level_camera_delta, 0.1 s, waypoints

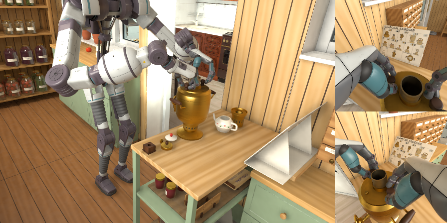R 115 401 1161, 13 83 54, 97 0 -23, 18, tips 21 38 153, 34 76 155, 9 77 154. L 205 403 1245, -2 90 -44, -100 0 5, 20, tips 22 -36 153, 33 -76 154, 9 -78 154. Base. Camera 708, 2 43 90, 100 -5 0

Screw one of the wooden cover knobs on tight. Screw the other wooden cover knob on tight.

R499501501500515500484t502521493i498491497m500490496 L500499500500515500482t501482494i499506497m499509496 B501500500
